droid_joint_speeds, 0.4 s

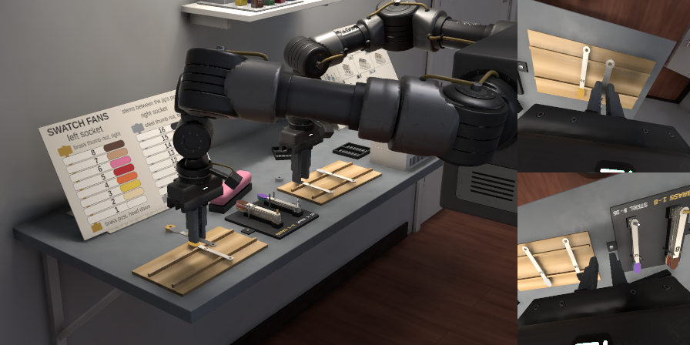R joints 95 8 -108 75 -74 9 161, 581 -95 76, 0 0 -100, 6 100 0, 21. L joints 100 30 -118 86 -67 10 143, 580 283 74, 1 0 -100, 5 100 0, 9. Torso joints 691. Base. Camera -304 1290 743, 55 -75 -37, -81 -59 0

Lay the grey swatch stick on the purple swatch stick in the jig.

[0.01, 0.57, -0.02, 0.37, 0.01, -0.11, -0.19, 0.81, -0.09, -0.44, 0.19, -0.11, -0.10, -0.03, 0.35, 1.00, 0.000, 0.000, 0.000, 0.000]
